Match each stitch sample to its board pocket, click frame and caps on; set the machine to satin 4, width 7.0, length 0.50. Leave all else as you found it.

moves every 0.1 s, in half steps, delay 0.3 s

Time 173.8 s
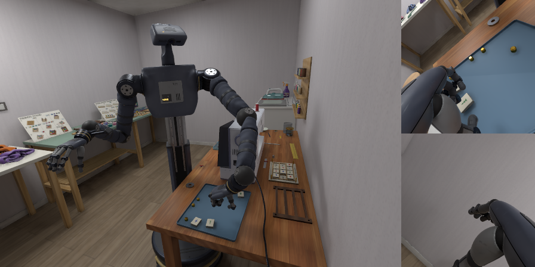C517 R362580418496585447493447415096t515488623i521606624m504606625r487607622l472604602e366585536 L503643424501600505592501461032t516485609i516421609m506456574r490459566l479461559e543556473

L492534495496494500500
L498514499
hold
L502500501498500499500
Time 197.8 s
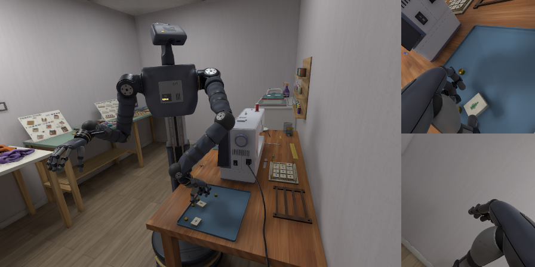C517 R362580418496585447493447415096t515488623i521606624m504606625r487607622l472604602e367585536 L485651455503600495418500442032t515485609i515421609m507456574r490460566l478461559e518554463

L500502500502564501500e518510509
L500500500502564501500e520508510
L500500500503564499500
L502500501503564499500e518496502
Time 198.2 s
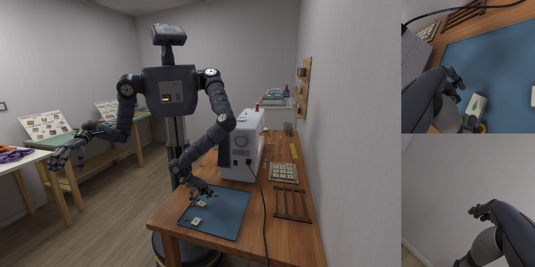C517 R362580418496585447493447415096t515488623i521606624m504606625r487607622l472604602e366585536 L485651455500600497400500493032t515485609i515421609m507456574r490460566l478461559e521557465

L500500500503564499500e522498502
L502500501503558499500e522496502
L500502500501548498500e521498504
L498508499501536498500e516506508
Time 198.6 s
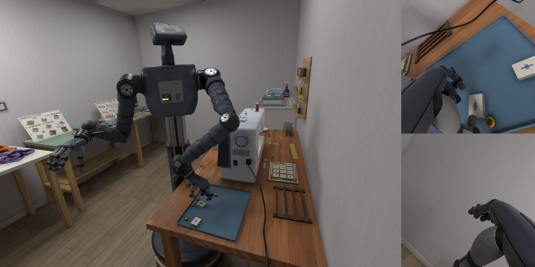C517 R362580418496585447493447415096t515488623i521606624m504606625r487607622l472604602e366585536 L485651455500600499406500534032t515485609i515421609m507456574r490460566l478461559e523556465

L500510500500522500500
L500506500
L500502500500502500500
hold
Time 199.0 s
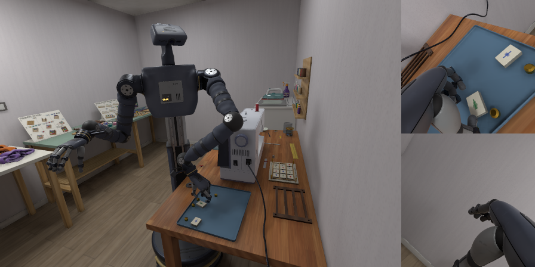C517 R362580418496585447493447415096t515488623i521606624m504606625r487607622l472604602e366585536 L485653455501600500423500563032t515485609i515421609m507456574r490460566l478461559e528557467

hold
L500514500
L499530502499500502500
L499530502
L500520500
